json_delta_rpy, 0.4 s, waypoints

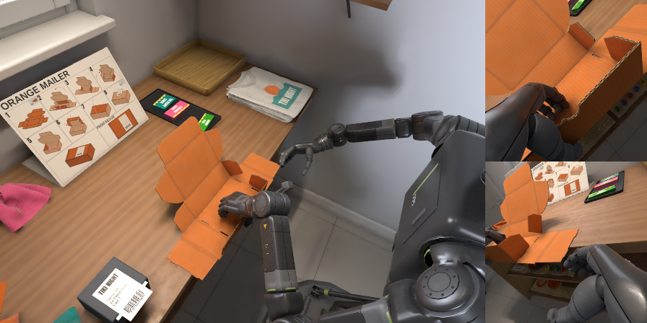R 394 -281 -5, -4 88 -47, 100 6 2, 71, tips 15 4 125, 21 90 125, 4 90 125, -12 90 122, -27 91 109. L 467 31 16, 3 -1 -100, -96 26 -3, 60, tips 15 -10 125, 21 -85 125, 4 -85 125, -12 -76 122, -27 -78 109. Base. Camera 272 552 856, 25 -64 -73, -88 -47 10

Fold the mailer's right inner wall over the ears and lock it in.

{"right": {"position": {"x": 9.2, "y": 29.7, "z": -15.3}, "rotation": {"roll": 1.8, "pitch": 1.5, "yaw": -1.9}, "index": {"index_x": 0.1, "index_y": -0.7, "index_z": -0.1}, "middle": {"middle_x": 0.0, "middle_y": 0.2, "middle_z": 0.0}, "ring": {"ring_x": 0.0, "ring_y": 0.6, "ring_z": 0.0}, "little": {"little_x": -0.1, "little_y": 0.8, "little_z": -0.2}}, "left": {"position": {"x": -4.5, "y": 2.1, "z": -11.2}, "rotation": {"roll": 0.6, "pitch": 2.2, "yaw": 0.1}, "grip": 0.58, "thumb": {"thumb_x": 0.1, "thumb_y": -0.1, "thumb_z": 0.1}, "index": {"index_x": 0.0, "index_y": 3.8, "index_z": 0.1}, "middle": {"middle_x": 0.0, "middle_y": 5.2, "middle_z": 0.4}, "ring": {"ring_x": 0.0, "ring_y": 0.2, "ring_z": 0.0}, "little": {"little_x": -0.4, "little_y": -0.3, "little_z": -0.1}}, "base": {"forward": -0.1, "left": 0.1, "turn_left": 0.0}}
